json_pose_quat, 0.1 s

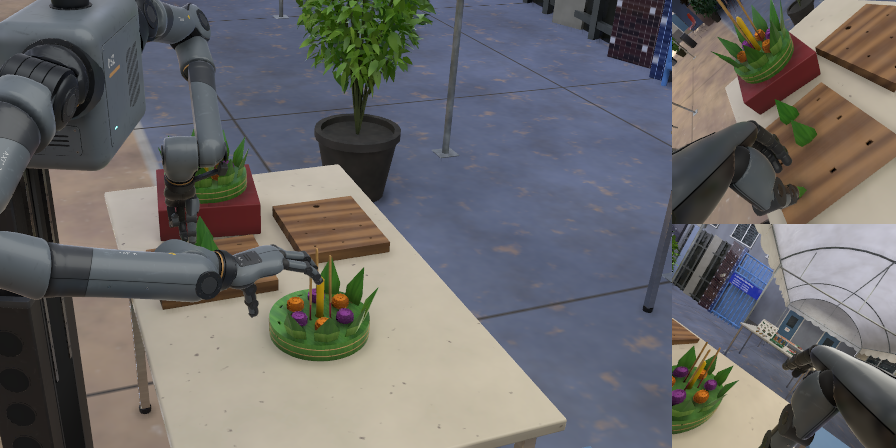R 417 -159 272, 37 35 -86, 76 42 50, 96, tips 17 -13 122, 29 106 123, 6 107 125, -18 107 121. L 170 247 140, 13 -31 -94, 35 -88 34, 26, tips 16 -25 124, 25 -68 125, 6 -68 125, -13 -40 66. Base. Camera 547 -1357 1038, -3 88 -47, 100 5 3
{"right": {"position": [0.417, -0.159, 0.272], "rotation": [0.080, 0.475, 0.840, 0.251], "gripper": 0.096, "thumb": [0.017, -0.013, 0.122], "index": [0.029, 0.106, 0.123], "middle": [0.006, 0.107, 0.125], "ring": [-0.018, 0.107, 0.121]}, "left": {"position": [0.170, 0.247, 0.140], "rotation": [0.167, 0.968, 0.184, 0.035], "gripper": 0.026, "thumb": [0.016, -0.025, 0.124], "index": [0.025, -0.068, 0.125], "middle": [0.006, -0.068, 0.125], "ring": [-0.013, -0.040, 0.066]}, "base": [0.000, 0.000, 0.000]}

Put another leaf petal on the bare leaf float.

{"right": {"index": [0.029, 0.106, 0.124]}, "left": {"position": [0.137, 0.248, 0.139], "rotation": [0.170, 0.965, 0.198, 0.034], "thumb": [0.017, -0.025, 0.124], "ring": [-0.013, -0.041, 0.066]}}
